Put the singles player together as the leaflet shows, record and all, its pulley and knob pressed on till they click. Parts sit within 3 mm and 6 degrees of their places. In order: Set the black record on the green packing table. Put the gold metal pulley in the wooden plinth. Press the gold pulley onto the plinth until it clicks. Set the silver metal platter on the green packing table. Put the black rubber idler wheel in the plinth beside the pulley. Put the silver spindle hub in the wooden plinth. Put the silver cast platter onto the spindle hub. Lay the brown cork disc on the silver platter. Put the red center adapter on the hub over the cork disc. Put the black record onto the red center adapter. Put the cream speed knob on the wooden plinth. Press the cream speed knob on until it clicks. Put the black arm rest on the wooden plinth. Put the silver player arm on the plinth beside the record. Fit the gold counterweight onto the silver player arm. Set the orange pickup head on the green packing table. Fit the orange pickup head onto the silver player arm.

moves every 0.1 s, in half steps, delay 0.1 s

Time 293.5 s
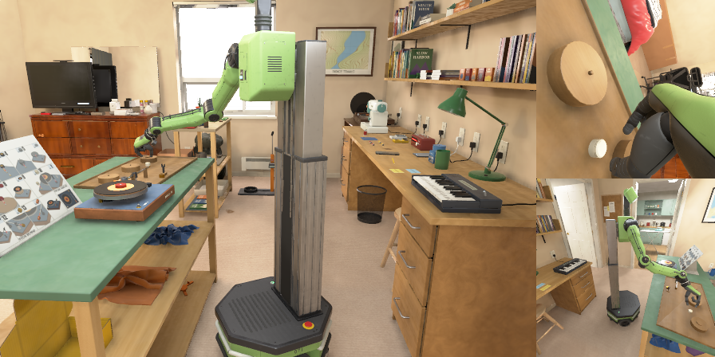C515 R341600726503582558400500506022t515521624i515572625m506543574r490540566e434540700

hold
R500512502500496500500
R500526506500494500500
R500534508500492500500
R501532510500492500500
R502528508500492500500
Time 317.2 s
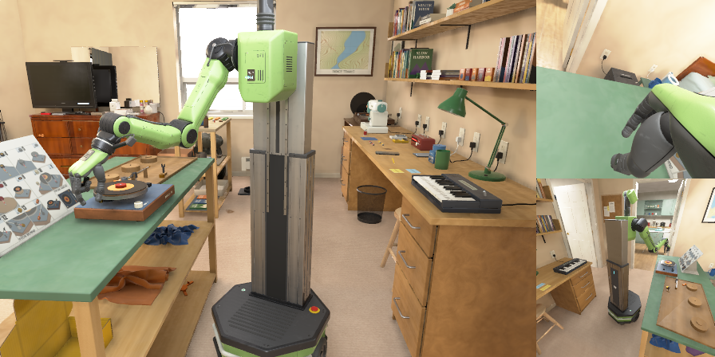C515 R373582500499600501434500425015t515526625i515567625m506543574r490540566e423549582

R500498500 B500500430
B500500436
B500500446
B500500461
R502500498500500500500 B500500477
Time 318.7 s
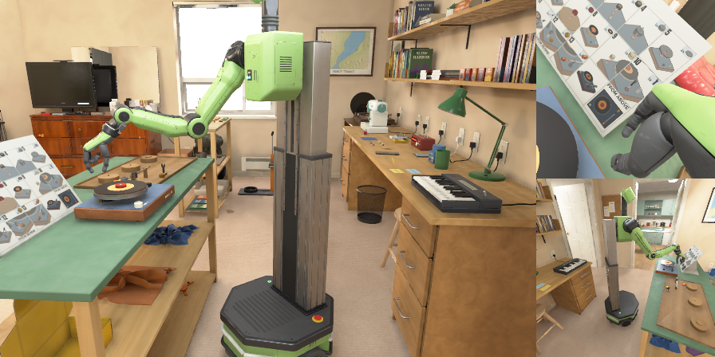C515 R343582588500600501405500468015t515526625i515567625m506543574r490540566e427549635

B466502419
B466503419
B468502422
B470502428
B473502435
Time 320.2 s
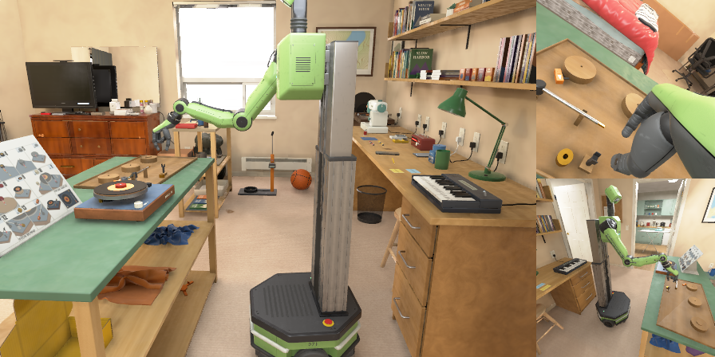C515 R375582684500600501402500517015t515526625i515567625m506543574r490540566e471549685

hold
hold
R498512496500500500500
R498526494500498500500
R498534492
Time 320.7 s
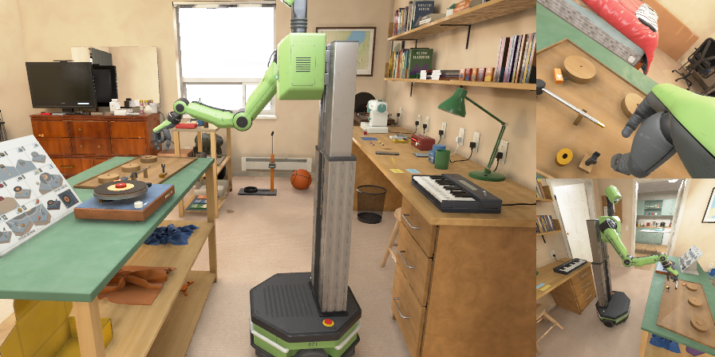C515 R375583684500600501402500517015t515526625i515567625m506543574r490540566e471549685

R498534492500498500500
R500528494
R500518496500498502500
R500508498
R500504500500500500500
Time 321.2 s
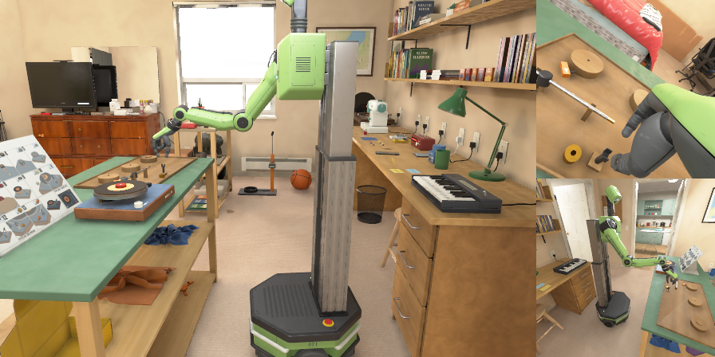C515 R374590683500600500401500515015t515526625i515567625m506543574r490540566e472550684

hold
hold
R500498500
hold
R502506500
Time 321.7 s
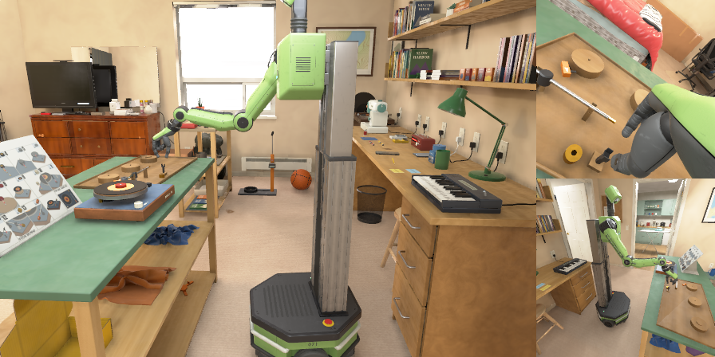C515 R374590683500600500401500515015t515526625i515567625m506543574r490540566e472550683

R502520500
R502530500498500500500
R500530498
R500528498
R502526500
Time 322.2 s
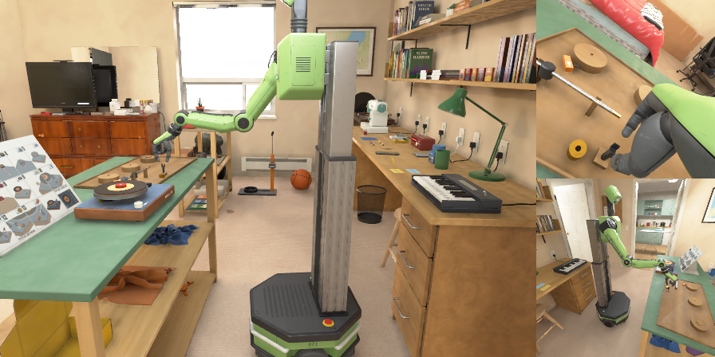C515 R375596683500600500401500515015t515526625i515567625m506543574r490540566e472550683

R502522500
R500518500
R500512500
hold
hold
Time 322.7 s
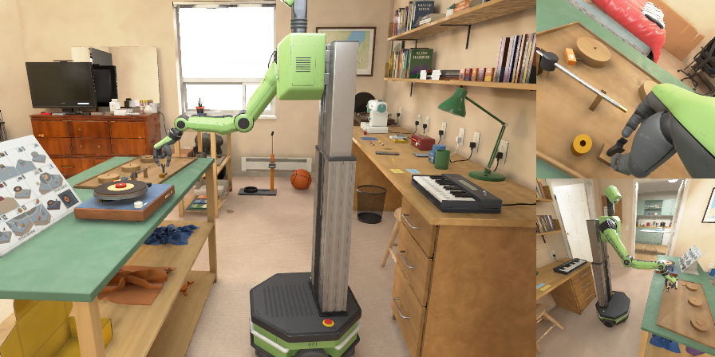C515 R375601683500600499401500515015t515526625i515567625m506543574r490540566e472550683

Rt500506500i500496500
Ri500495500
Rt500506500i500495500
Rt500505500i501494500
Rt500505500i501495500
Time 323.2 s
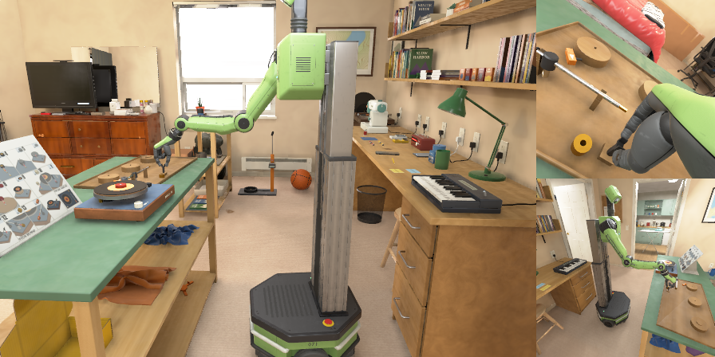C515 R375601683500600499401500515006t515532625i515563626m506543574r490540566e473550683

Rt500505500i501494500
Rt500503499i500497499
Rt501507497i501493497m500500498r500500498
Rt501511496i501489496m500500497r500500497
Rt501512496i502489496r500500497
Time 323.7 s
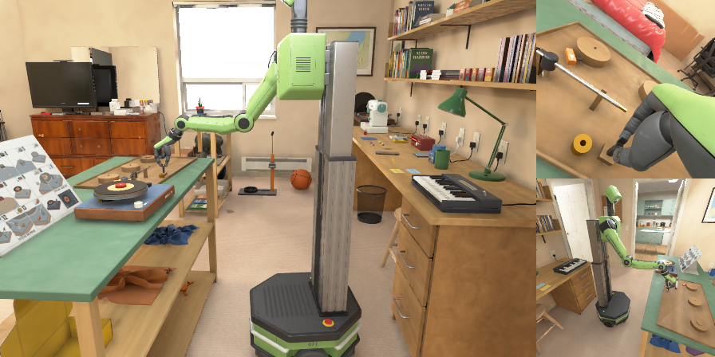C515 R375601683500600499401500515003t515534624i516560625m506544574r490540565e473550683

Rm500500497r500500497
Rm500500497r500500497
Rm500500497r500500497
Rm500500497r500500497
hold
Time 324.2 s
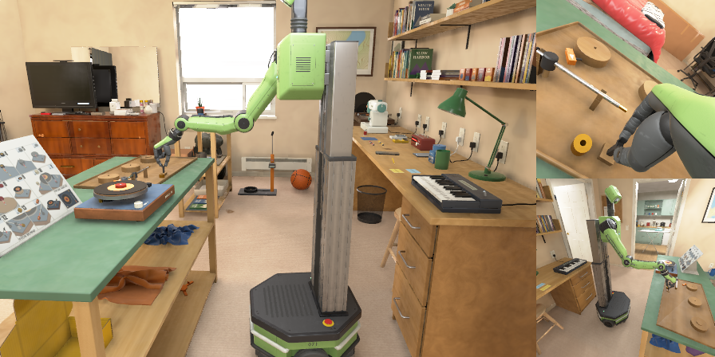C515 R375601683500600499401500515002t515534624i516559625m506544569r490540560e473550683

R500498498m500500497r500501497
R500488498
R500476500m500500497
R500466500m500500497r500501499
R500460500
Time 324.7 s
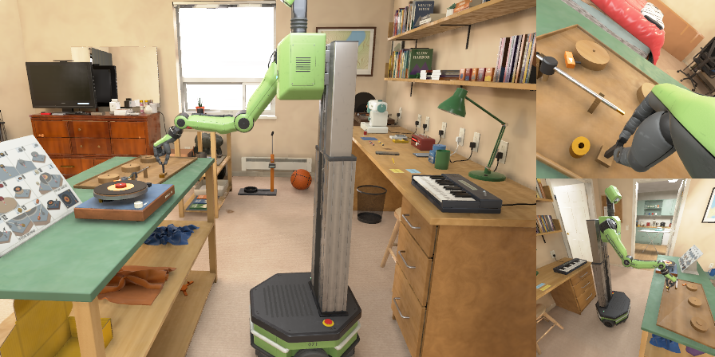C515 R375598683500600499401500515002t515534624i516559625m506544565r490541557e473550683

R498448500500502500500
R498438500t502511497m500501499r499501499
R498432500
R500434500
R500442500
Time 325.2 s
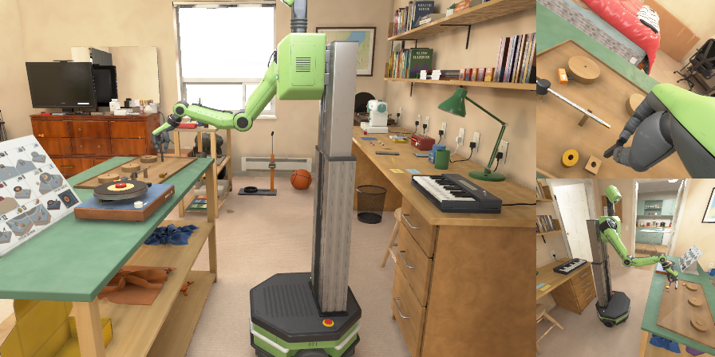C515 R374583683500600500401500517003t516534624i516559625m506545563r489543556e471549684

R500452500500502500500
R500466500
R502478500
R502488498
hold
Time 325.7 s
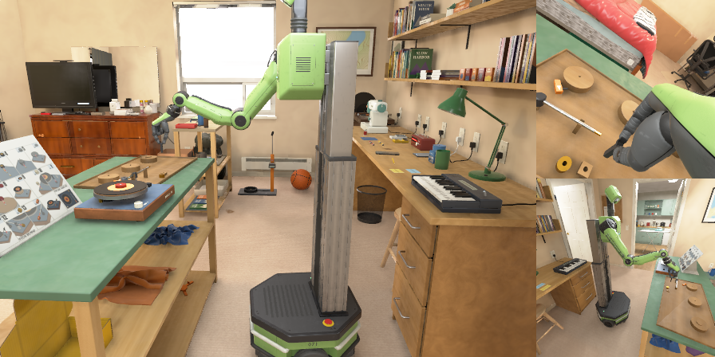C515 R375573683500600500402500518003t516534624i516559625m506545563r489543556e469548684

hold
hold
R500504508498506496500
R501506518496512494500
R499510528494520492500
R500512536492526492500
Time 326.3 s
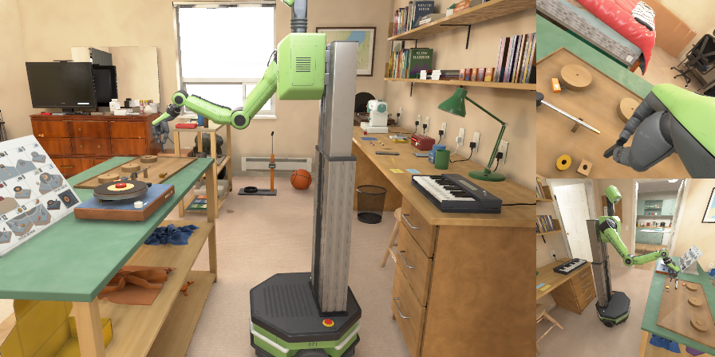C515 R375574684502600498402502521003t516534624i516559625m506545563r489543556e468547685

R502512544490532491500
R505514550489534489500
R505512550489536489500
R505510552492538490500
R507508552492538490500
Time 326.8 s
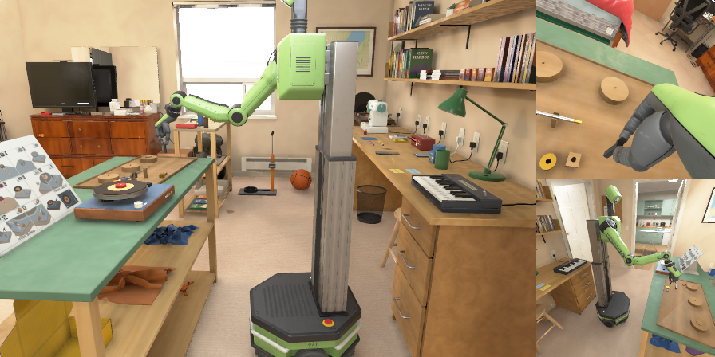C515 R376577695509599488413513547003t516534624i516559625m506545563r489543556e465543690

R507508554493538490500
R509506552494538492500
R511506554494538492500
R513504553496538492500
R513504553496538492500
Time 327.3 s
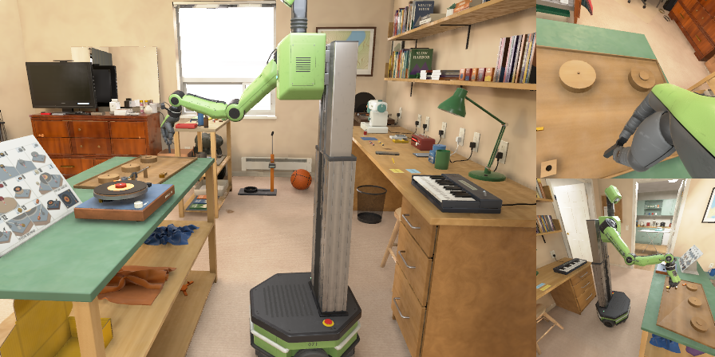C515 R377579707511597477435524572003t516534624i516559625m506545563r489543556e462539696

R515502551496540494500
R515500551496540494500
R519500551498540494500
R519500553498538494500
R521500551500538494500
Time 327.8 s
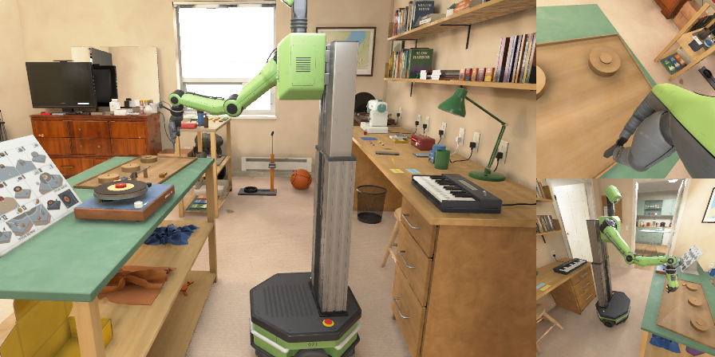C515 R381580720507595470466530589003t516534624i516559625m506545563r489543556e460534702

R521498551500540494500
R523496549500540496500
R523496549500540496500
R527498549500540494500
R527496549502540494500
